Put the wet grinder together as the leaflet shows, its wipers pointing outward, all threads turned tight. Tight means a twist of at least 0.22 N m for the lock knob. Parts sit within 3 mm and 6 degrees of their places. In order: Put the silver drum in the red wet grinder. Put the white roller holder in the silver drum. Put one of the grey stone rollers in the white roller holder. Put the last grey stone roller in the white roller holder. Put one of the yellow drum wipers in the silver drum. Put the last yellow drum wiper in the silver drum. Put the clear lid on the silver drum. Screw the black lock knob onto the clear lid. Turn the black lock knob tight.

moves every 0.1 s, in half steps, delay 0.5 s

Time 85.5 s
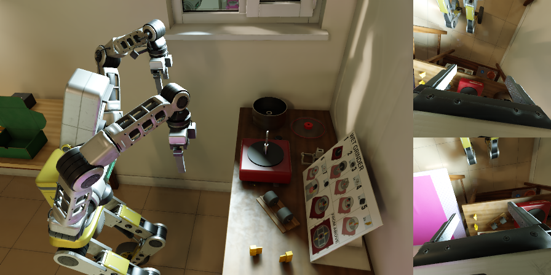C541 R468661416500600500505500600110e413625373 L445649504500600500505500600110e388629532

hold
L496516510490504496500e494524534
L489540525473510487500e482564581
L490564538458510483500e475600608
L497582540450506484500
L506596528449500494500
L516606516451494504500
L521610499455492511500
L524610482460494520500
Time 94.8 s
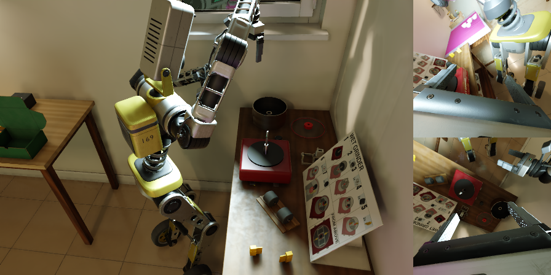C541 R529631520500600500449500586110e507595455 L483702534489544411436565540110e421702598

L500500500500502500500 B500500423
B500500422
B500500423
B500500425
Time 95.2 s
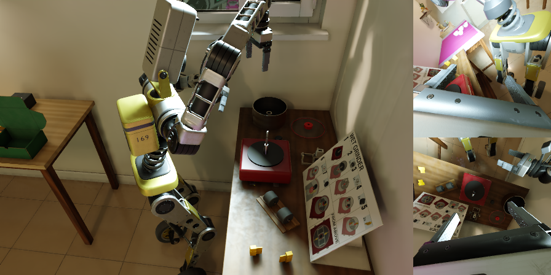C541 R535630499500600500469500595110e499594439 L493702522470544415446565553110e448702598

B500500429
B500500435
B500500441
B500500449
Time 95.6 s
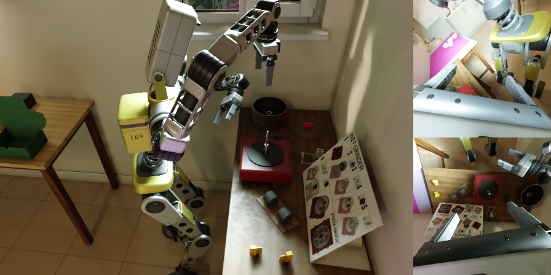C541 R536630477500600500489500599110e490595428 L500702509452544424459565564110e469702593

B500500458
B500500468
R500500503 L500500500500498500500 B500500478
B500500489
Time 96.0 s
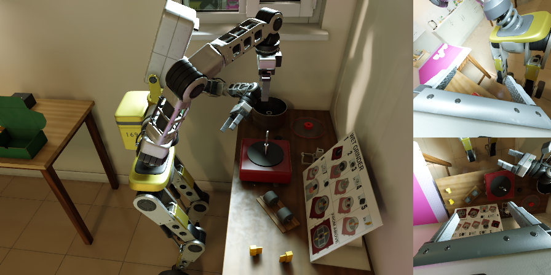C541 R532630454500600500512500599110e474595416 L505702493436544437475565572110e497702581

R500500503 L500500503
hold
hold
hold
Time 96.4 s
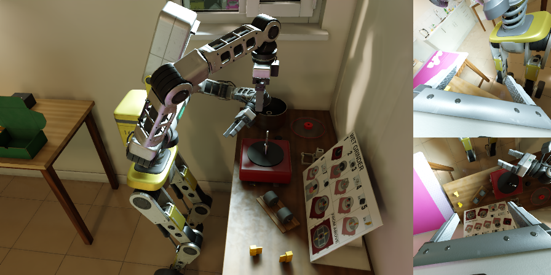C541 R529630445500600500522500598110e468595412 L506702486430544444482565574110e506702575

L503500503501498499492
L521496518511494494500
L541492538524488490485
L564502558535478484500
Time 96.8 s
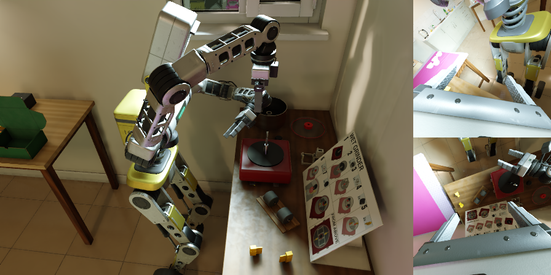C541 R529630444500600500523500597110e467594412 L506702486430544444482565574110e507702574

L579518571540472480493
L588530576540468480500
L591536576538466482492
L593538573533466484500
L595538572528468486494
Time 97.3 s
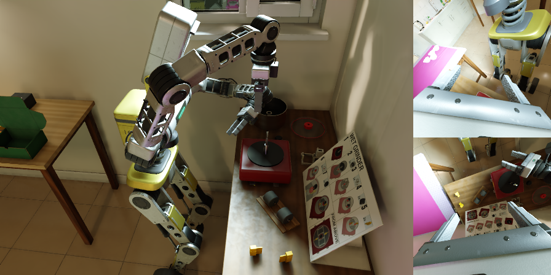C541 R529630444500600500523500597110e467594412 L512701492437555446480556580093e508695578

L593536573527470490500
L593532573524470493493
L591528576520470494500
L586524581518470496494
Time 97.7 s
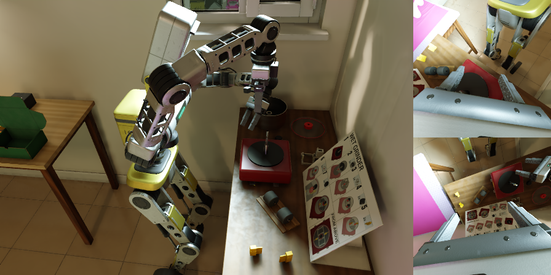C541 R529630444500600500523500597110e467594412 L531708508459577452465535587078e507687585

L582518585517470500500
L578514586516472501493
L574512590514474503500
L569510595516474504494
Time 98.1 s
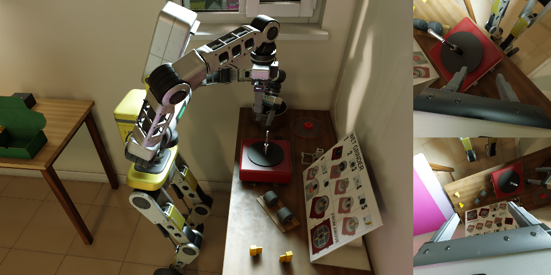C541 R529630444500600500523500597110e467594412 L549714523473587459449523583065e507685586

L565512596516474504500
L561516592513474504500
L548520576510478504500
L535522558508484503500
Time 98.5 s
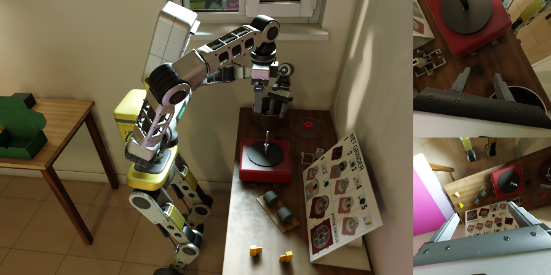C541 R529630444500600500523500597110e467594412 L567718542481592465432513572052e511682584

L520516531507492501500
hold
L503502500
hold
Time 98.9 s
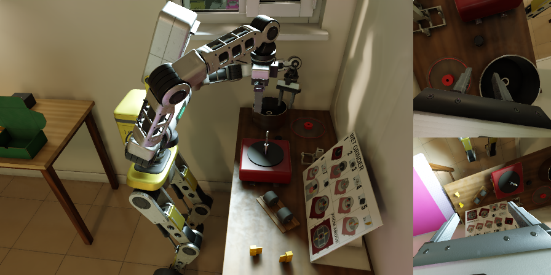C541 R529630444500600500523500597110e467594412 L582721563484594471418504557046e519677577

hold
hold
hold
L497510494
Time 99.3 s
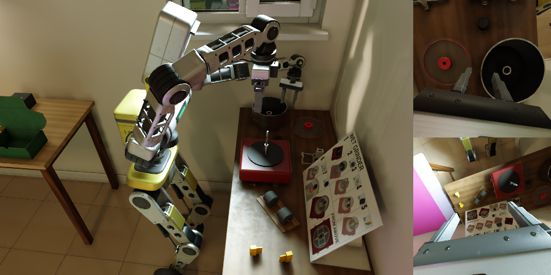C541 R529630444500600500523500597110e467594412 L586724571484595474414500551046e524672569

L496522490
L494530489
L494534489
L494538489
L494538489
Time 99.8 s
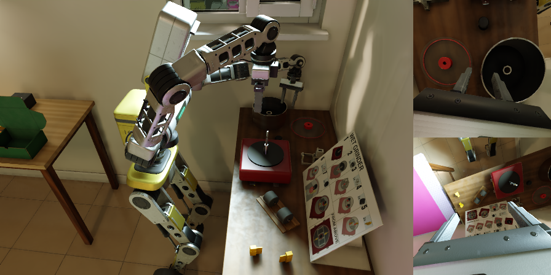C541 R529630444500600500523500597110e467594412 L586724570484595474414500551046e524673570

L494538489
L493538490
L496532490
L497526494
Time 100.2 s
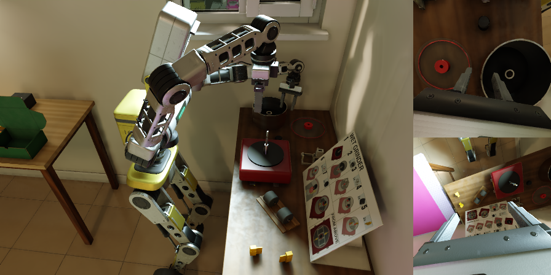C541 R529630444500600500523500597110e467595412 L585731568484595474414500551046e522678571

L496514496
L499504499
hold
L500500500500500500460
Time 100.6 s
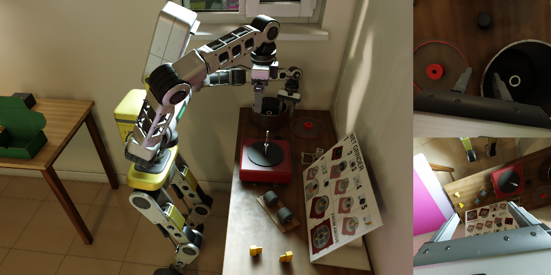C541 R529630444500600500523500597110e467595412 L583739566484595474414500551046e521682571

L500500500500500500460
L500500500500500500460
L500500500500500500486
hold
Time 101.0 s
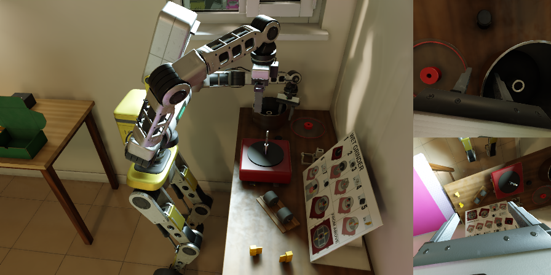C541 R529630444500600500523500597110e467594412 L583742565484595474414500551046e520683571

hold
L501498499
L501490499
L501480499
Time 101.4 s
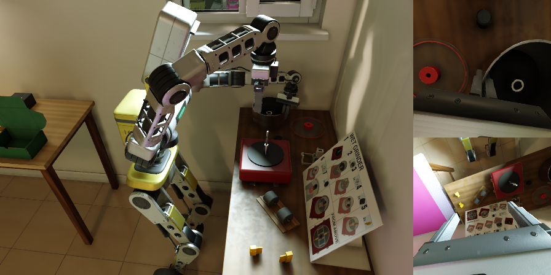C541 R529630444500600500523500597110e467594412 L583742565484595474414499551004e520683571

L501466499
L497458500
L494458503
L496456501
hold
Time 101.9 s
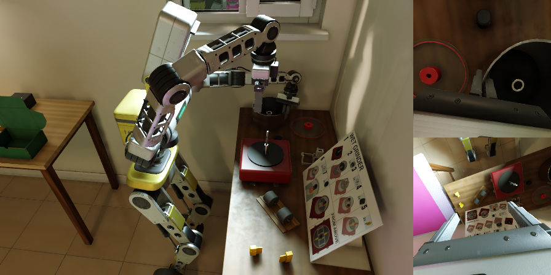C541 R529631444500600500523500597110e467595412 L583742565484595474414500552004e520683572

L496484501
hold
L496492501504500507500
L494490500506500508500
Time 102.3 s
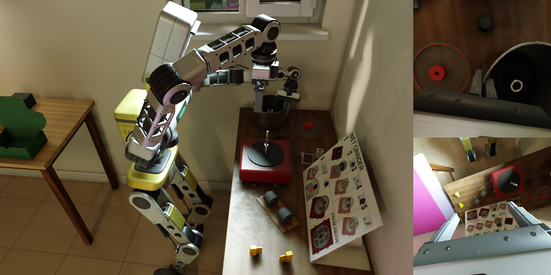C541 R529630444500600500523500597110e467595412 L584736565487595472414503551005e519681575

L496490499507500510500
hold
hold
L494492500504500507500
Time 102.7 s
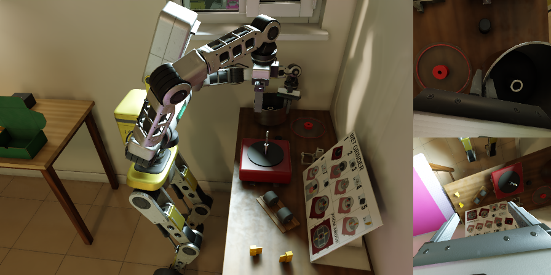C541 R529631444500600500523500597110e467595412 L584733565487595472414503551005e519680575

hold
L496480493504498507500
L496462479506492506500
L491444460508486506500
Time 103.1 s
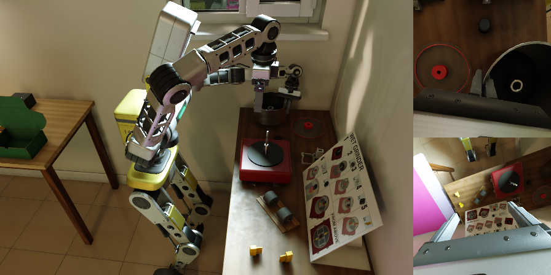C541 R529631444500600500523500597110e467595412 L584733565485595473414501551005e520680574

L483436449507478507500
L479430442504472507500
L476428439506470508500
L477426438506470508500
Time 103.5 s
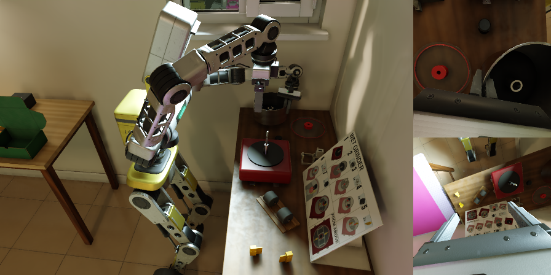C541 R529631444500600500523500597110e467595412 L584733564485595473414500550005e520680574

L482422439504470507500
L486420441503472508500
L489420441501474510500e513470496
Re500500500 L490422439500474508500e513462496
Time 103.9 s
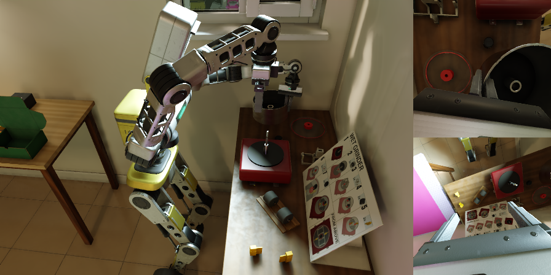C541 R529631444500600500523500597110e467595412 L581719552490596473406500533005e516679579

L490424442501474507500e513464490
Re497490497 L489426435500476508500e517464483
Re497488497 L484436431500476511500e518474476
Re499488496 L483438424497478508500e517468477
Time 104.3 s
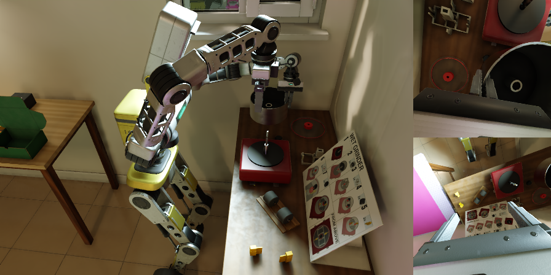C541 R529631444500600500523500597110e467595412 L579706541495596474401499514005e517677579

Re503500500 L477448421499476510500e518476476
L474454421499476510500
L473466419499476510500
L474484429497478508500
